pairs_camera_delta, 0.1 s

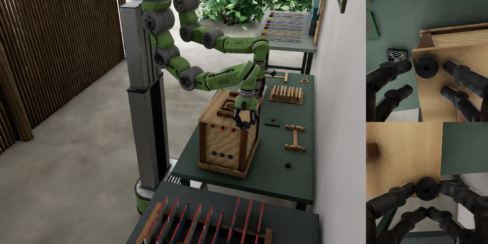R 270 13 1412, 3 84 54, 93 17 -33, 26, tips 18 -21 147, 18 21 147, -18 6 147, -18 -7 147. L 380 -152 1663, 4 84 54, -51 48 -71, 37, tips 18 26 147, 18 -27 146, -18 -26 146, -18 26 146. Base. Camera 1085, -4 -84 -54

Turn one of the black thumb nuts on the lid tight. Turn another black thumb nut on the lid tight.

R: position x=+0 y=+0 z=+0 grip=-20 thumb thumb_x=+0 thumb_y=+35 thumb_z=-19 index index_x=+0 index_y=-47 index_z=-30 middle middle_x=+0 middle_y=-43 middle_z=-37 ring ring_x=+0 ring_y=+43 ring_z=-36 | L: position x=+0 y=+0 z=+0 grip=-1 thumb thumb_x=+0 thumb_y=+0 thumb_z=+0 index index_x=+0 index_y=+0 index_z=+0 middle middle_x=+0 middle_y=+0 middle_z=+0 ring ring_x=+0 ring_y=+0 ring_z=+0 | base forward=+0 left=+0 turn_left=+0.0
